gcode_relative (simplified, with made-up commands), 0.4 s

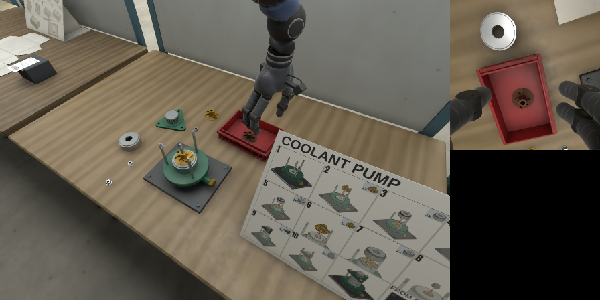R 106 -1053 148, 1 1 -100, 6 100 1, 84, tips 0 -54 177, 15 52 178, -15 53 178. Base. Camera -189 -650 590, 50 -40 -77, -65 -76 -2

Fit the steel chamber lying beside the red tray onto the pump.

G91 G1 X-59.1 Y-41.6 Z-39.8
